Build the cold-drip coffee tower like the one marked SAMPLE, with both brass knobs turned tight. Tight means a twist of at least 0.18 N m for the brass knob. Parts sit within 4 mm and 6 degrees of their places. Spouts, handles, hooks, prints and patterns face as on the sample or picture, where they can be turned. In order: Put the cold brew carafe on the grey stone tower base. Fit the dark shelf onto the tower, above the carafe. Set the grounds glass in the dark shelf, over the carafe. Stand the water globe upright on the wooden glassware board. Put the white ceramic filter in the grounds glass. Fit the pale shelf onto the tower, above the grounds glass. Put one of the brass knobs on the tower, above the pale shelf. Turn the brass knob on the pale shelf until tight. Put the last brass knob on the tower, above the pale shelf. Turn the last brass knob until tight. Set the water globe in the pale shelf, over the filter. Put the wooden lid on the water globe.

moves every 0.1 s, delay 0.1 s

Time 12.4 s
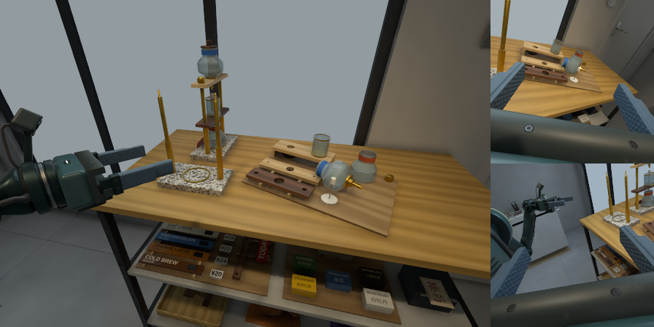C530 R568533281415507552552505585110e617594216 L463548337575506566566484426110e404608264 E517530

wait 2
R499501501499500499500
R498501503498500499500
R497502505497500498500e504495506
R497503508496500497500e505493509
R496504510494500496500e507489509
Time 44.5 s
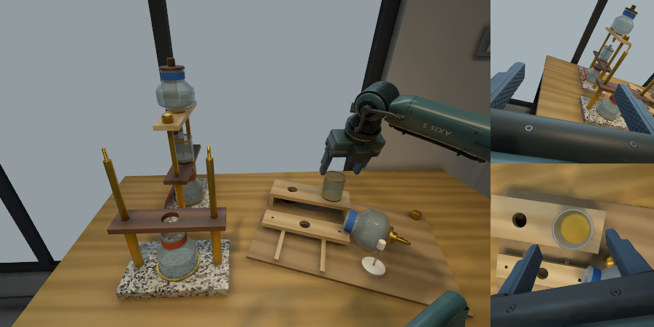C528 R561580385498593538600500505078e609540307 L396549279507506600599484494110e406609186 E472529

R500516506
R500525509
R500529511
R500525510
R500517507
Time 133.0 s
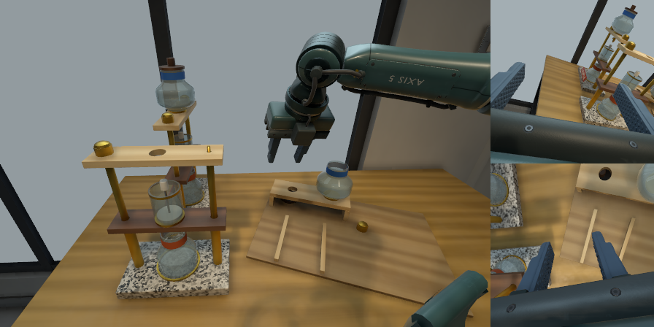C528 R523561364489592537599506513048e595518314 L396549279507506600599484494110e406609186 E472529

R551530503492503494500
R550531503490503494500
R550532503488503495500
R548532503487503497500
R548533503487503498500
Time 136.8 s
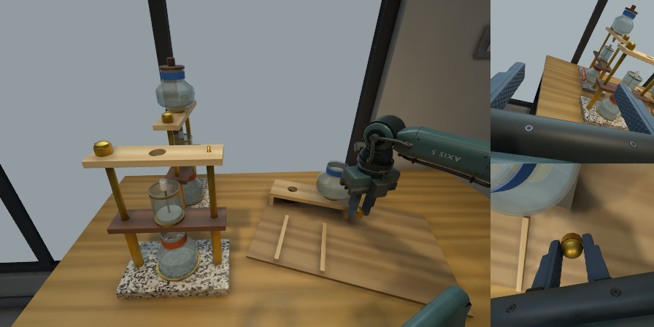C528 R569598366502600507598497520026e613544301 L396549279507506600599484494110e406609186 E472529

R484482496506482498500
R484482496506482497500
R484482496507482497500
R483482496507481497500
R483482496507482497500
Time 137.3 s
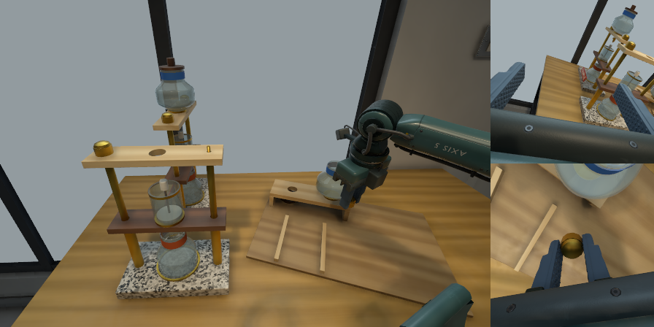C528 R561588364502598519586488550026e613544301 L396549279507506600599484494110e406609186 E472529

R482482497507482496500
R482482497506482496500
R482482496506482496500
R483482495506482496500
R482482495506481496500
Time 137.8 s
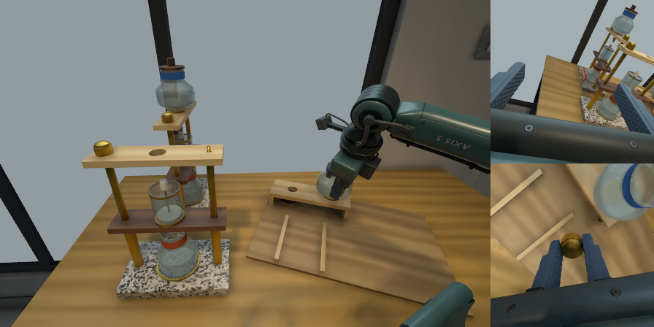C528 R551579362500595532564475573026e612542303 L396549279507506600599484494110e406609186 E472529

R481482496505481496500
R481483496504482496500
R481483495504482495500
R481482494503482495500
R480482494502481495500
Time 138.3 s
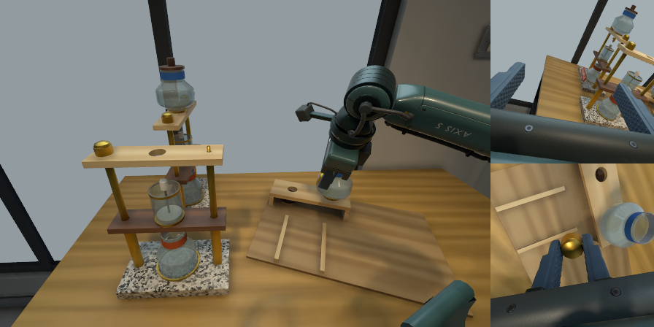C528 R542569359496592539534464587026e609538306 L396549279507506600599484494110e406609186 E472529

R480482495502481495500
R480483495501481495500
R480482494500481495500
R480483493499481494500
R480483493499481494500
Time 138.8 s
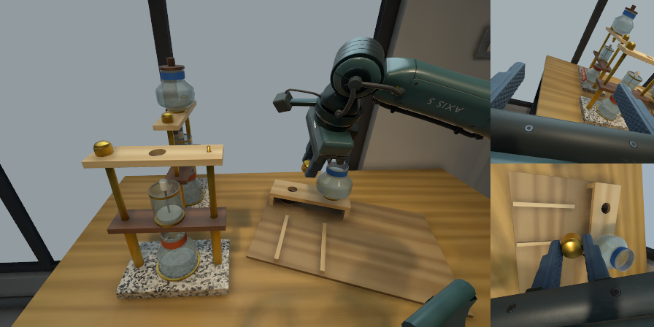C528 R531560356491591539498460592026e604531310 L396549279507506600599484494110e406609186 E472529

R480484493498482494500
R481484493497482494500e485481507
R481485493497481494500
R481485494497482495500
R481485493496482495500
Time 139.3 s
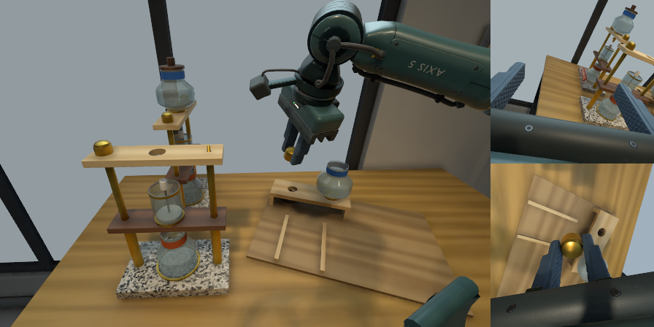C528 R521551352489594532463466587026e596522315 L396549279507506600599484494110e406609186 E472529

R482486493495482494500
R482487493495482494500
R482487493495482494500
R482488493495482494500
R482488493495482495500
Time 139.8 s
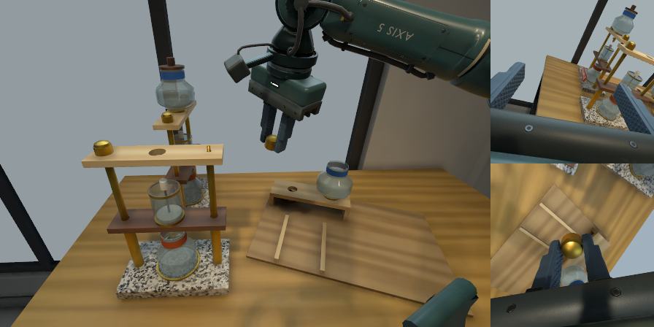C528 R511544349490597521434478572026e585514319 L396548279507506600599484494110e405609186 E472529

R482490494495482495500e478487505
R482490493495482495500
R482491493495482495500
R482493493495482496500
R480493494495482496500
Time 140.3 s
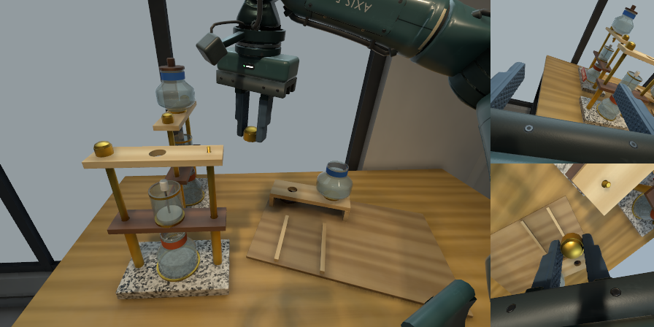C528 R501539345495600509412492547026e573509322 L396549279507506600599484494110e406609186 E472529

R474495492495484496500
R469498491496488497500
R470502492498494498500
R477506494
R487505497500500501500
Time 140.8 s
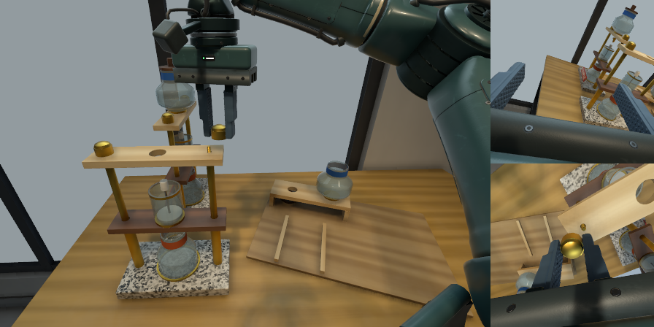C528 R488537341501600501403500525026e557506325 L396549279507506600599484494110e406609186 E472529

hold
hold
hold
R500502500
R500505501e501499499
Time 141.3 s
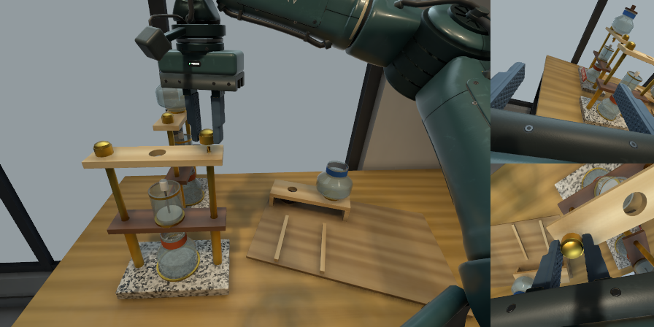C528 R485539340500600501403500525026e555507325 L396549279507506600599484494110e406609186 E472529

R501507501500500499500
R501507500
hold
R500502500
hold
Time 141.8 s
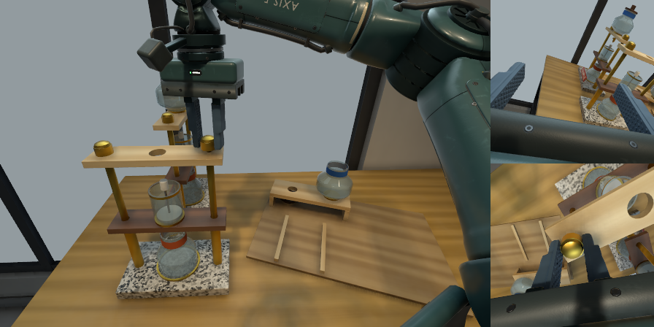C528 R485541340501600501403500524026e555507325 L396549279507506600599484494110e406609186 E472529

hold
R500501500
R500503500500504500500
R500502500501522500500
R500501500501542500500
R500501500500552500500e502490494
R500501500500555500500
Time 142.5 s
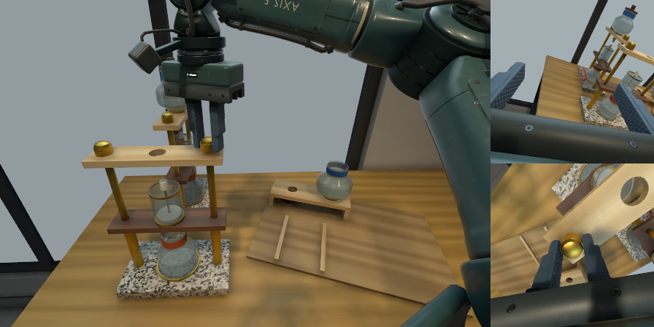C528 R485542340501600501410500544026e556506325 L396549279507506600599484494110e406609186 E472529

R500501500500555500500
R500501500500555500500e501490492
R500501500501555500500
R500501500501556500500
R500501500501555500500
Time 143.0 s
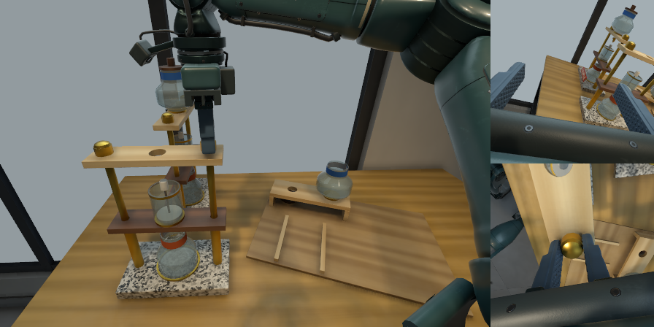C528 R485542340501600501498499600026e556500321 L396549279507506600599484494110e406609186 E472529

R500501501501556500500e499488491
R500501501501556500500
R500501501501555500500
R500501501501556500500e498487489
R500501501501556500500
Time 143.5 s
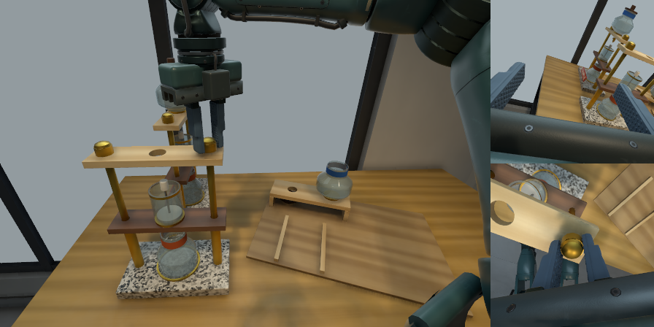C528 R485542340500600500583499556026e556495317 L396549279507506600599484494110e406609186 E472529

R500501501501555500500
R500501501501555500500e498496495
R500501501500555500500e499501501
R500501501500555500500e500501501
R500501501500555500500e500500501
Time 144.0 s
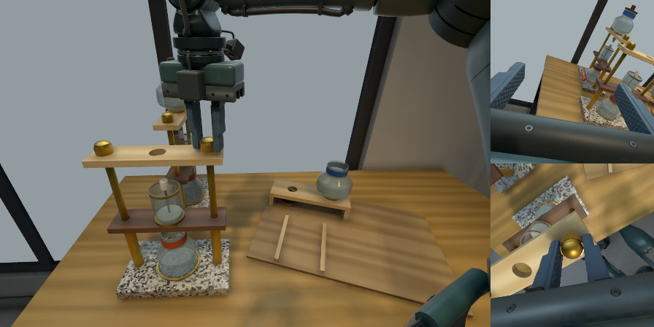C528 R485542340500600501592500460026e555491313 L396549279507506600599484494110e406609186 E472529

R501501501500556499500
R501501501500556500500e499499499
R501501501501551500500
R501501501500533499500
hold
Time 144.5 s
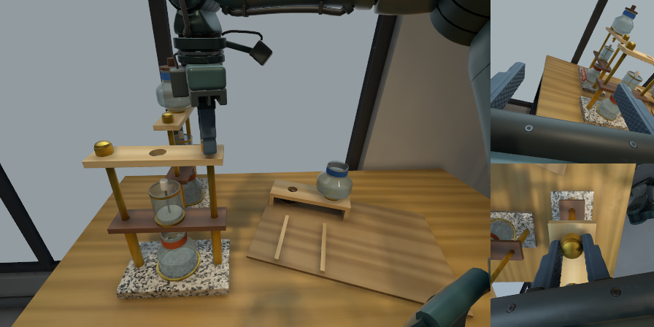C528 R484542340500600501518501402026e554490312 L396549279507506600599484494110e406609186 E472529

R501501500500502500500
hold
hold
R501501500500500499510
hold
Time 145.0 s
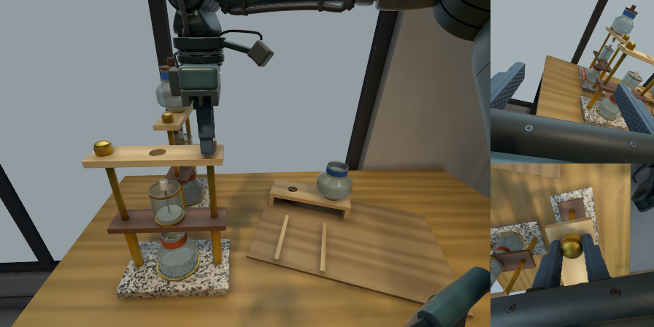C528 R485542340500600501506501400026e554489312 L396549279507506600599484494110e406609186 E472529

R500500500500499500500
hold
R500500500500496500500
R500500500500478500500
R500500500500457500500
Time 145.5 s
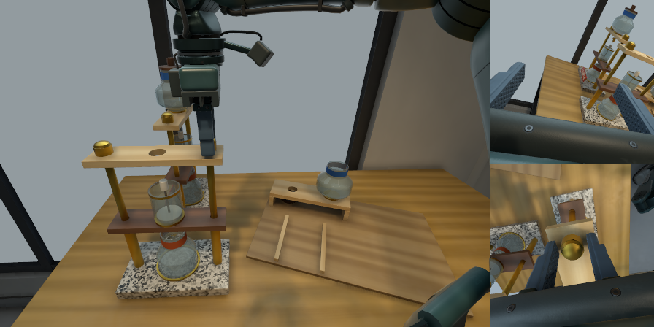C528 R485542340501600501508501400036e554489312 L396549279507506600599484494110e406609186 E472529

R500500500500446500500
R500500500500444500500
R500500500500445500500
R500500500500444500500
R500500500500444500500e501510508
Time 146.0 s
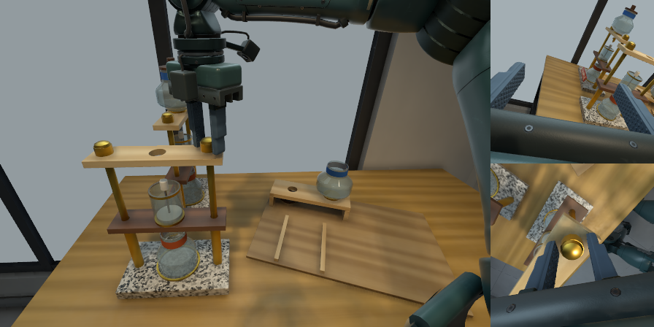C528 R485542340500600501577500436036e556496318 L396549279507506600599484494110e406609186 E472529

R500500500500444500500
R500500500500444499500
R500501500500444499500
R500501500499444500500e499509507
R500500500499445500500
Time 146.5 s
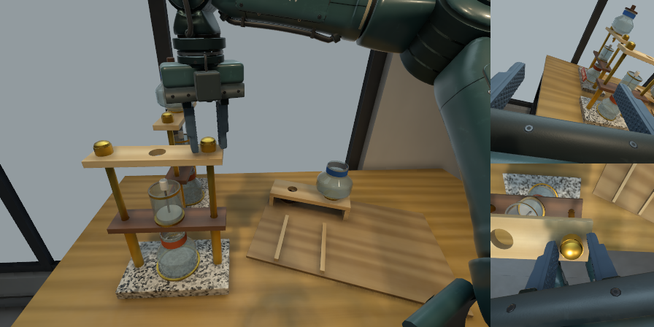C528 R485542340501600502591499541036e556502322 L396549279507506600599484494110e406609186 E472529

R500499500500444500500
R500500500500444500500
R500500500500444500500
R500501500500445500500e499507504
R500501500500445500500
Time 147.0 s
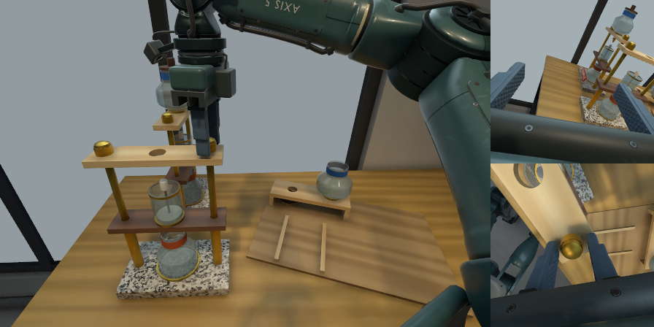C528 R485542340500600501513499599036e556507326 L396549279507506600599484494110e406609186 E472529

R500500500500444499500
R500500500500444499500e499501501
R499500500500445500500
R500500500500444500500e500500500
R500501500499444499500e500498499
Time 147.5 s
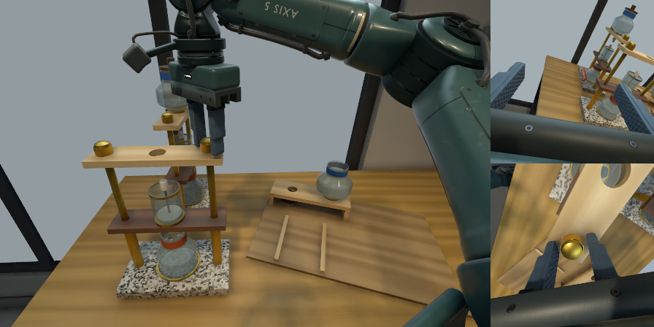C528 R485543340500600502423499564036e555510327 L396549279507506600599484494110e406609186 E472529

R500500500499445499500
R500499499500444500500e500500500
R500500500500444500500e502498498
R500500500500445500500
R500500500500445500500
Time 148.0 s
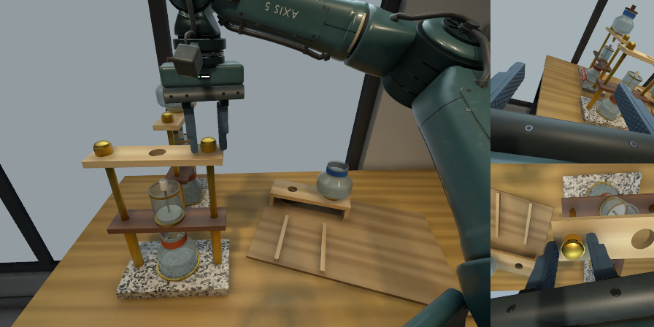C528 R485543340500600501405501468036e555509327 L396549279507506600599484494110e406609186 E472529

R500501501500448500500e498507504
R500500500500466499500
hold
hold
R500500500500500500492
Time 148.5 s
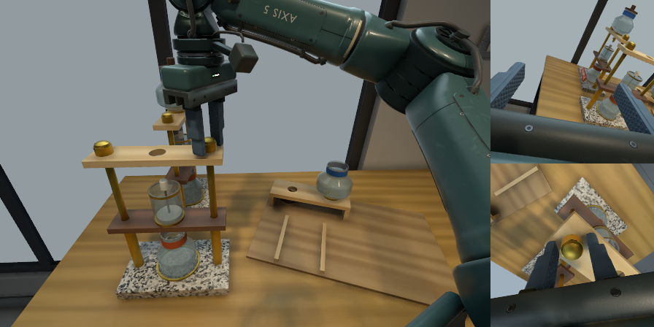C528 R485543340501600501448501415036e555512328 L396549279507506600599484494110e406609186 E472529

hold
R500500500
R500500500500500500492
hold
hold
